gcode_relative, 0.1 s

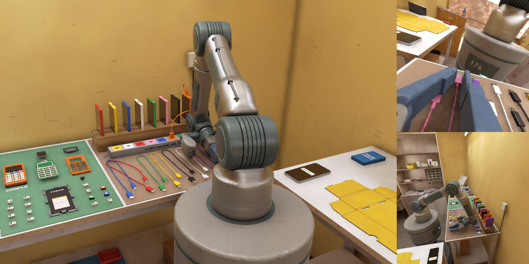R 346 -27 18, -89 -31 -32, -34 94 2, 14. Base. Camera -764 212 622, 91 -11 -39, -11 -99 3

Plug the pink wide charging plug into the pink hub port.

G91 G1 X0.1 Y0.2 Z3.1 A0.0 B0.0 C0.0 S0.4
